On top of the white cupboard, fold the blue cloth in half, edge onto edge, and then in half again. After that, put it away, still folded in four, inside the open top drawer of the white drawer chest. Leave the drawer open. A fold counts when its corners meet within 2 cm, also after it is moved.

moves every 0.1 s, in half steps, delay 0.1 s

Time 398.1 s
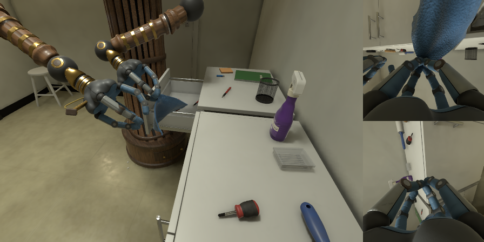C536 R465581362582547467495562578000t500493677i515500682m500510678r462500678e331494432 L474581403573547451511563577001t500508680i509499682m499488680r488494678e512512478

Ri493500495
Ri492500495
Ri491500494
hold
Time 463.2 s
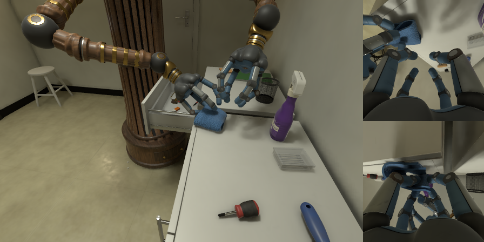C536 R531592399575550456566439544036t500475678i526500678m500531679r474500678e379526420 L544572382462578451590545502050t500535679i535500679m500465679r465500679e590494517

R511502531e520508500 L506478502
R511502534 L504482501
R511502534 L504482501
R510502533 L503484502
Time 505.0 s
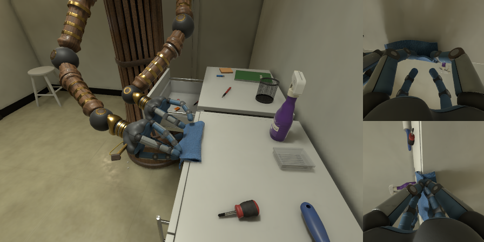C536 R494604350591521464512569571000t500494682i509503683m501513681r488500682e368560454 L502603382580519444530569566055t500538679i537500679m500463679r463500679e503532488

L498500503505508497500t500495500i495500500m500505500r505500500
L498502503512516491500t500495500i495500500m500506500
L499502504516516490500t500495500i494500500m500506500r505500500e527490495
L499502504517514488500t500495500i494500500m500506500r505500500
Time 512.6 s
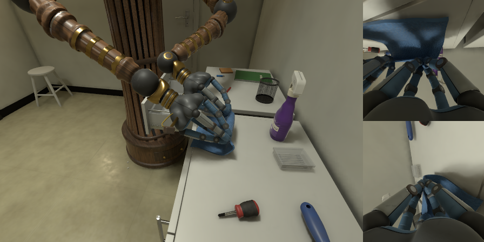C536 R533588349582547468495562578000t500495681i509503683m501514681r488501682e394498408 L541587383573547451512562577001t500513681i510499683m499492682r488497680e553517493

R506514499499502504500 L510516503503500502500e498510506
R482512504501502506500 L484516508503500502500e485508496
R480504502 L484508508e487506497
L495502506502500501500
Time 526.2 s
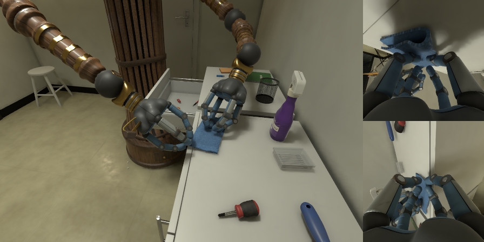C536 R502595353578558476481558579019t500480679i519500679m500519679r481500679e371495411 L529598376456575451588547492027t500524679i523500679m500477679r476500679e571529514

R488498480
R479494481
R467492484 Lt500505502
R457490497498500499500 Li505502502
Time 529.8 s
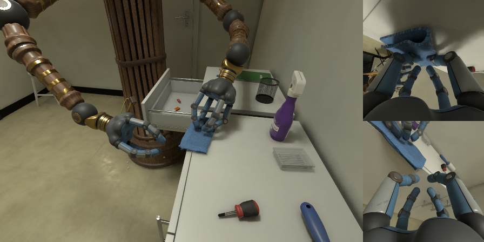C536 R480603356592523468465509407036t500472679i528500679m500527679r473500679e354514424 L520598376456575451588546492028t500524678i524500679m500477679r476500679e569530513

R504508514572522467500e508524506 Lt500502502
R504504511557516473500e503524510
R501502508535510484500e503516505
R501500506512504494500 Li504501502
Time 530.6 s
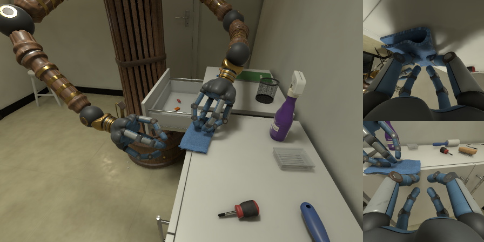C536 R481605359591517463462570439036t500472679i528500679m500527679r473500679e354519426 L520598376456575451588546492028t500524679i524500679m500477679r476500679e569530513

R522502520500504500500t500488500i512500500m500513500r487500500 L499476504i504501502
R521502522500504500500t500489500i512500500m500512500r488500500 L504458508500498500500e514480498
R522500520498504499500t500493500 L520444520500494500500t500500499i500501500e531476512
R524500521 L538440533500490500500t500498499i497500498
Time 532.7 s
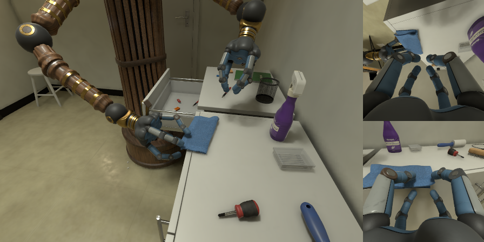C536 R500607363589517459459570441059t500461679i540500679m500539679r460500679e361534431 L545569396470577443588545515028t500524679i524500679m500477679r476500679e592523537

Rt500505500i495500500m500495500r504500500
Rt500505500m500495500r504500500
Rt500505500i495500500m500495500r504500500
Rt500505500i495500500m500495500r504500500
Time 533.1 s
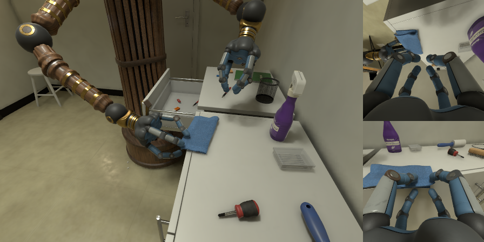C536 R500607363589517459459570441047t500467679i535500679m500533679r465500679e361534431 L545569396470577443588545515028t500524679i524500679m500477679r476500679e592523537

Rt500505500i495500500m500495500r504500500
Rt500505500i495500500m500495500r504500500
Rt500505500i495500500m500495500r504500500
Rt500505500i495500500m500494500r505500500
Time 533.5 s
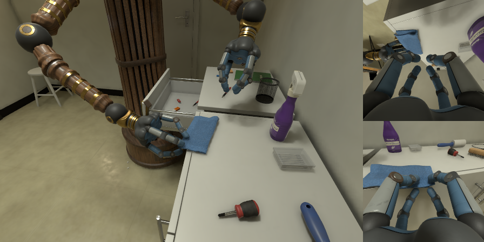C536 R500607363589517459459570441035t500474679i529500679m500528679r470500679e361534431 L545569396470577443588545515028t500524679i524500679m500477679r476500679e592523537

Rt500505500i495500500m500494500r505500500
Rt500506500i495500500m500494500r505500500
Rt500506500i495500500m500494500r505500500
Rt500506500i495500500m500494500r505500500
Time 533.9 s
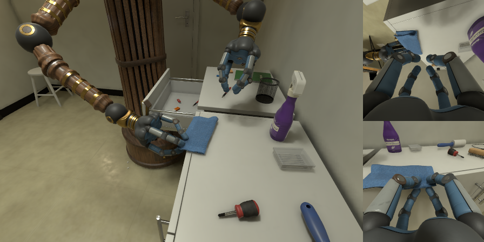C536 R500607363589517459459570441022t500480679i523500679m500521679r475500679e361534431 L545569396470577443588545515028t500524679i524500679m500477679r476500679e592523537

Rt500506499i494500500m500494499r505500500
Rt500507499i494500500m500493499r505500500
Rt500506499i494500499m500494499r505500500
Rt500506499i493500499m500494499r506500500
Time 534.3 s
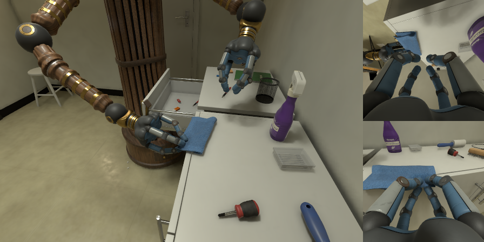C536 R500606363589517459459570441010t500486680i519499680m500515680r480501679e361534431 L545569396470577443588545515028t500524679i524500679m500477679r476500679e592523537

Rt500502499i492501499m500493499r507499499
Ri491501498m501492498r508499498
Ri497501497m501490499r504499498
Rt500504498i493501497r506499497
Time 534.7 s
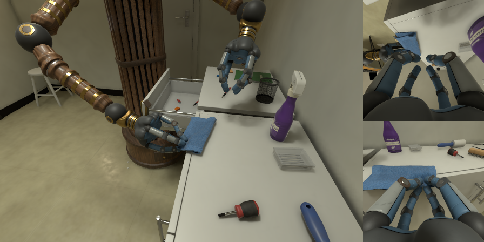C536 R500606363589517459459570441008t500486680i517499682m499513681r481501681e361534431 L545569396470577443588545515028t500524679i524500679m500477679r476500679e592523537

Rt500516491i476501486m501478485r523499487
Rt500527483i460501473m501464470r538499474
Rt500534475i452501460m502454457r547499461
Rm502454459r546498462
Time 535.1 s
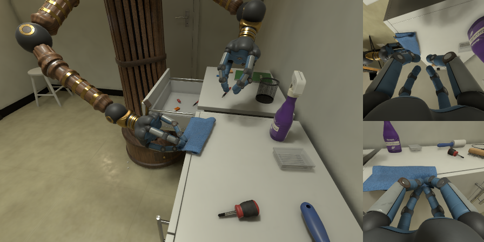C536 R500606363590517459459570441002t500489679i514501680m498511681r484502680e361534431 L545569396470577443588545515028t500524679i524500679m500477679r476500679e592523537

Rt500531477
Ri453499462
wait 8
R502496501
hold
R504494501
R504494501
R503494502
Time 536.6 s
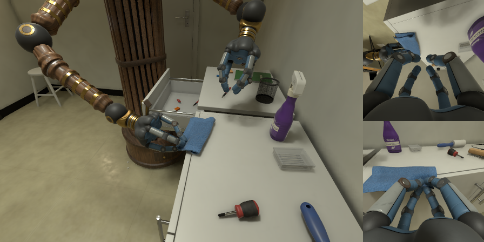C536 R500606363589517459459570441002t500489679i514501680m498511681r484502680e361534431 L545569396470577443588545515028t500524679i524500679m500477679r476500679e592523537

hold
R504496501
R504496501
R503496502
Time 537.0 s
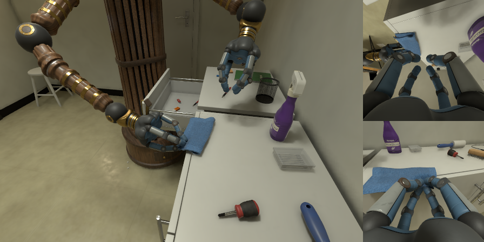C536 R500605363589517459459570441002t500489679i514501680m498511681r484502680e361534431 L545569396470577443588545515028t500524679i524500679m500477679r476500679e592523537

R503496502e509496492
R503496502e509494492
R503494502496500502500e509498495
R502492501492500504500e504500498
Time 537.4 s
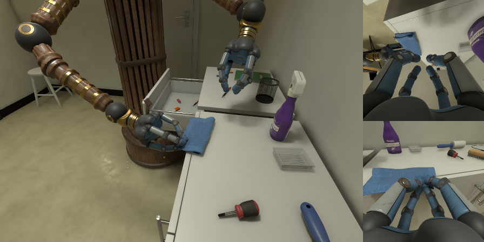C536 R501605363589517459459569441002t500489679i514501680m498511681r484502680e361533431 L545569396470577443588545515028t500524679i524500679m500477679r476500679e592523537

R502490504488498506500e502502501
R502486504480496510500e500504503
R502482504474494513500e498506506
R503480505470494515500
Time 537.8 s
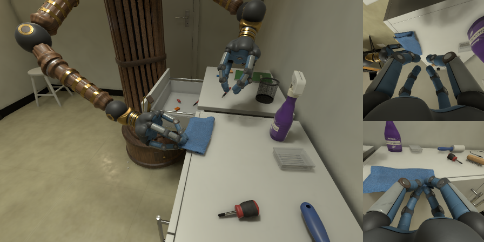C536 R501603363589517458457561433002t500490678i514501680m497511681r484502680e360534432 L546569396470577443588545515028t500524679i524500679m500477679r476500679e592523537

R502480507469494514500i454499462
R504480508468492515500
R504480508468492515500
R504480511469494514500
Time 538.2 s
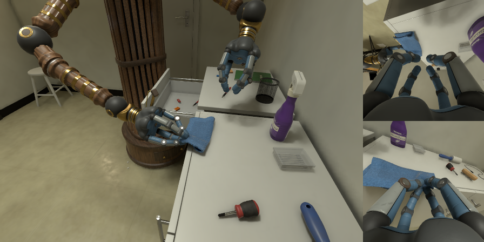C536 R501599364589518459455538419002t500490678i514502680m497511681r484502680e357537436 L545569396470577443588545515028t500524679i524500679m500477679r476500679e592523537

R504480511469494514500
R504480508468494515500
R506482512468492515500
R506482512468492515500
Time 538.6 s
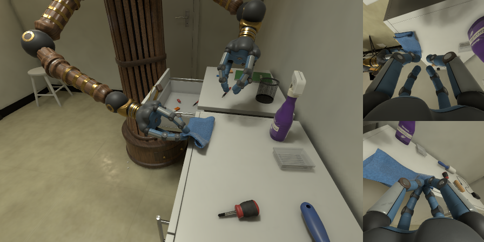C536 R502595365589519459456512411002t500490678i513502679m495511680r484501680e355542441 L545569396470577443588545515028t500524679i524500679m500477679r476500679e592523537

R505484509476494511500
R502492507488498506500
hold
R500498503
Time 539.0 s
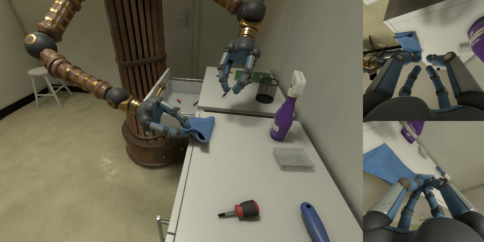C536 R503593367589519459460492409002t500490678i512503679m494511680r484501680e354544444 L545569396470577443588545515028t500524679i524500679m500477679r476500679e592523537

hold
hold
hold
R501494506495498503500
R503488510487498507500
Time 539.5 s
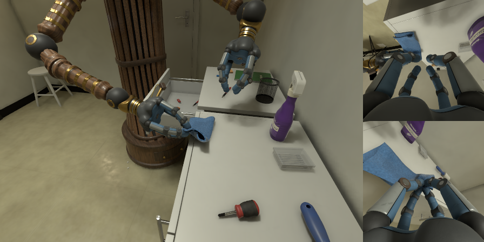C536 R503593367589519459460492409002t500490678i512503679m494511680r484501680e354544444 L545569396470577443588545515028t500524679i524500679m500477679r476500679e592523537

R504484514480496512500
R505480517474492513500
R506478518473492515500
R506482518472492516500 L500498503
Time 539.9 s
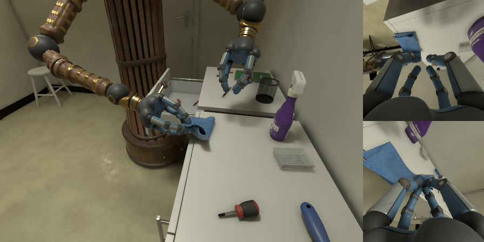C536 R504590369589521459464476410002t500490678i512503679m494511680r484501680e354547447 L545569396470577443588545515028t500524679i524500679m500477679r476500679e592523537

R506482518470492515500
R505482517470492515500
R505484519472492516500
R505488519472492516500
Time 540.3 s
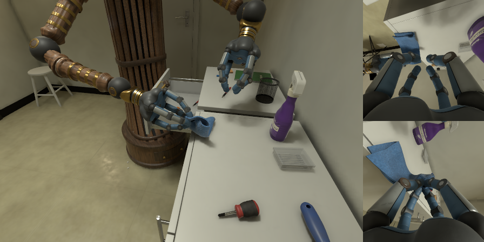C536 R505587372589523460474453416001t500490678i511504679m493510680r484500680e353549449 L545569396470577443588545515028t500524679i524500679m500477679r476500679e592523537

R508490519472490516500
R508494519472490516500i458496464
R507496521473490515500
R507498521473490515500
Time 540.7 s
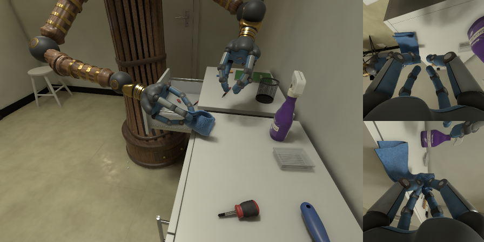C536 R507585376588526461487433427001t500490678i510504678m492510680r484500680e352548450 L546569396470577443588545515028t500524679i524500679m500477679r476500679e592523537

R507496521472490516500
R508496522472490516500
R508498522474490517500
R508500522474488517500
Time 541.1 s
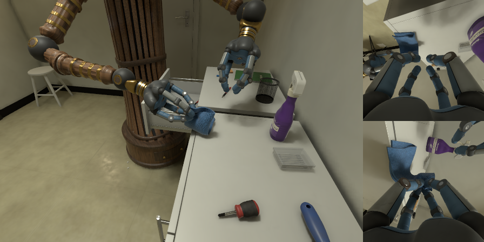C536 R508585380588528462501419442001t500490678i510504678m492510680r483500680e352548449 L545569396470577443588545515028t500524679i524500679m500477679r476500679e592523537

R510498523472488516500
R508498522472488516500
R507498521474488517500
R507498521475488516500
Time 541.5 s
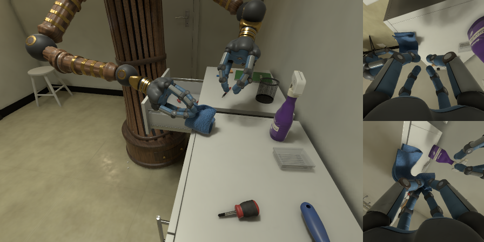C536 R510585384587532463517409461001t500490678i509505678m491510680r483499680e352545446 L546569396470577443588545515028t500524679i524500679m500477679r476500679e592523537

R506500518479490511500m509456461
R504500511485494509500
R502498507493496505500
hold
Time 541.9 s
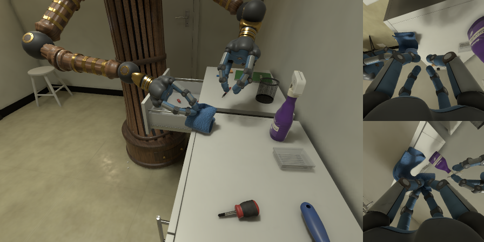C536 R511586388587535464528407477000t500490678i509505678m490510679r483499680e352543444 L546569396470577443588545515028t500524679i524500679m500477679r476500679e592523537

hold
hold
hold
L495516503495500503500
L492536504488500506500
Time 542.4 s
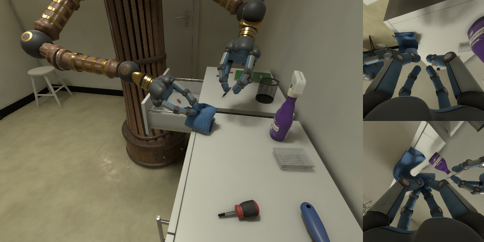C536 R512586388587535465529407478000t500490678i508505678m490510679r483499680e352542443 L546569396470577443588545515028t500524679i524500679m500477679r476500679e592523537

L489548504485498506500e482552529
R500498503497500500500 L486552504484498508500e479554530
L482554504484498508500e472558526
L481552498484498508500e468554521
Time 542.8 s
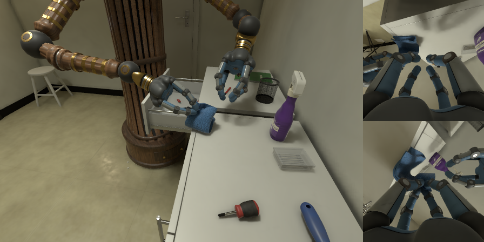C536 R512586388587535464529407479000t500490678i508505678m490510679r483499680e352542443 L543579396467569436585551511028t500524679i524500679m500477679r476500679e588534543

L476546489
L472538481
L470532479
L475526480
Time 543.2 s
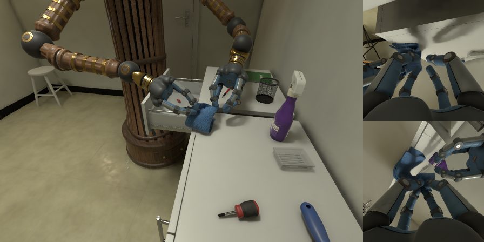C536 R512585388587535464529407479000t500490678i508505678m490510679r483498680e352542443 L538589393465563431583555508028t500524679i524500679m500477679r476500679e582542544

L483518486
L491512493
L497506498
hold
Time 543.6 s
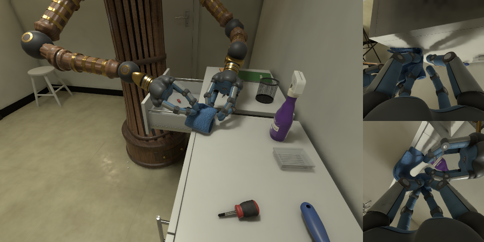C536 R512586388587535464529407479000t500490678i508505678m490510679r483498680e352542443 L533594389465563431583555508028t500524679i524500679m500477679r476500679e579543540

L503498502
L506498502
L509498502
L508498503
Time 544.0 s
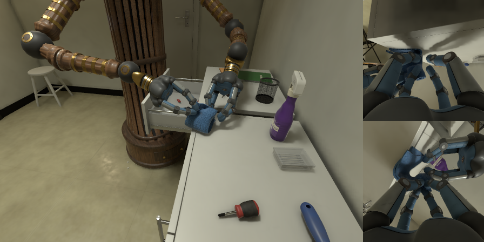C536 R512586388587535464529407479000t500490678i508505678m490510679r483498680e352542443 L534594389465563431583555508028t500524679i524500679m500477679r476500679e578543540

L508498503
L506498502
L504498501
hold
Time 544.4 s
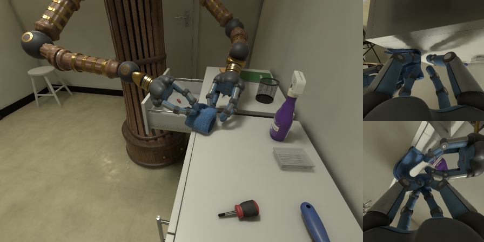C536 R512586388587535464529407479000t500490678i508505678m490510679r483498680e352542443 L536595389465563431583555508028t500524679i524500679m500477679r476500679e579543540

hold
hold
L503498502
hold
L504498501
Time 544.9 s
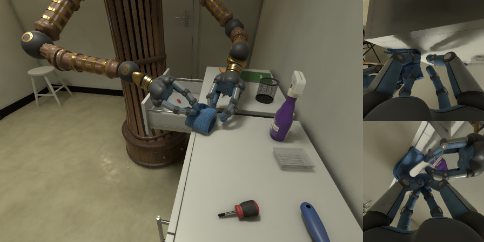C536 R512586388587535464529407479000t500490678i508505678m490510679r483498680e352542443 L536595388465563431583555508028t500524679i524500679m500477679r476500679e579543540

L506498499
L506496499
L504496501
L503494502
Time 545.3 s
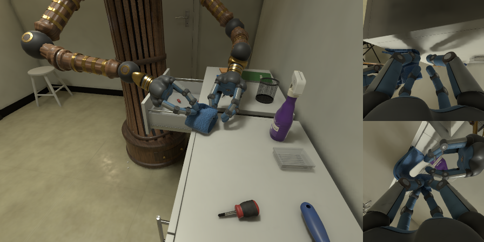C536 R512586388587535464529407479000t500490678i508505678m490510679r483498680e352542443 L537594388465563431583555508028t500524679i524500679m500477679r476500679e579542540

L503488502
L508476509
L515464517
L525454527e525482520
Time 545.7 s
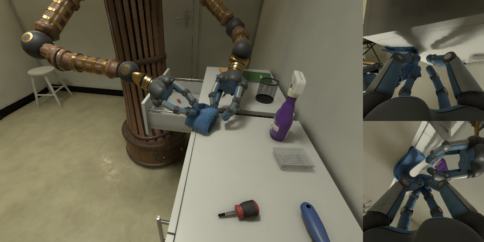C536 R512586388587535464529407479000t500490678i508505678m490510679r483498680e352542443 L538592388465563431583555508028t500524679i524500679m500477679r476500679e580542540

L529448531e528478522
L526442525507500498500e531464506
L516438518515502494500
L507436511517504491500
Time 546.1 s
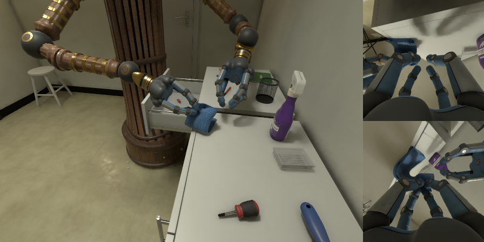C536 R512585388587535464529407479000t500490678i508505678m490510679r483498680e352542443 L544581394466565432584554509028t500524679i524500679m500477679r476500679e586537545

L502438507517502491500
L501448506515502494500
L501462506511502496500
L500480503
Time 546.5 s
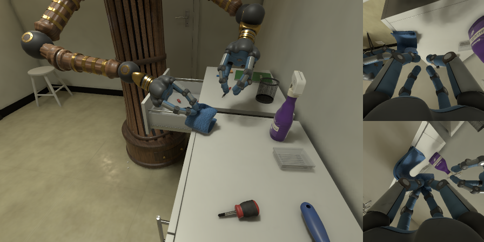C536 R512586388587535464529407479000t500490678i508505678m490510679r483498680e352542443 L545569395469575441587547514028t500524679i524500679m500477679r476500679e592524539

L500492503503500500500
hold
hold
hold
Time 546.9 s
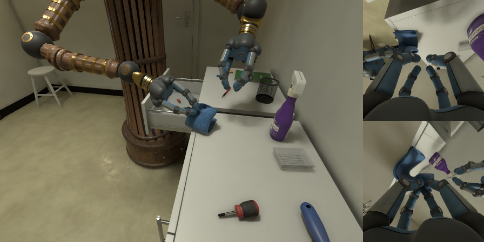C536 R512586388587535464529407479000t500490678i508505678m490510679r483498680e352542443 L546566396470577443588545515028t500524679i524500679m500477679r476500679e592522537

hold
R502498507495498503500
R503500512488494506500
R505502517481492511500
R508504519476490514500
